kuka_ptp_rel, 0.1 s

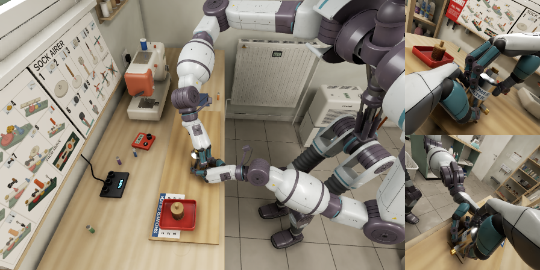R joints 101 50 -106 109 -74 42 129, 564 -91 100, -1 0 -100, -11 99 0, 53, tips 19 16 153, 32 85 154, 7 93 154. L joints 13 15 -33 115 -12 -34 93, 564 -87 41, 37 -81 -46, -91 -41 -1, 35, tips 21 -24 152, 21 -101 155, 9 -56 78. Torso joints 498. Camera 701 465 850, -17 -66 -74, -97 23 1

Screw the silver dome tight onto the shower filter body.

R: PTP_REL {A1 0.03, A2 0.02, A3 -0.06, A4 0.01, A5 0.03, A6 -0.04, A7 -0.03}
R: GRIP(66.3)
R: SET_thumb({thumb_x 0.9, thumb_y -2.4, thumb_z 0.1})
R: SET_index({index_x -0.9, index_y 10.5, index_z 0.1})
R: SET_middle({middle_x -1.0, middle_y 3.3, middle_z 0.0})
L: GRIP(43.9)
L: SET_thumb({thumb_x 0.1, thumb_y 3.4, thumb_z 1.0})
L: SET_middle({middle_x 0.0, middle_y 1.0, middle_z 5.0})
